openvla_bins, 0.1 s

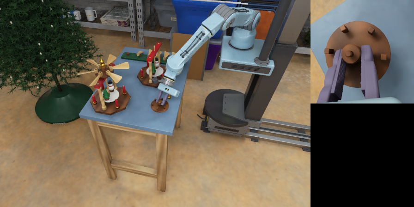R 18 -13 1070, -41 91 10, -81 -41 43, 21. Base. Camera 1580, -2 -71 -71

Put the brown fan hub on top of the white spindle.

134 108 131 128 128 127 0 128 128 128
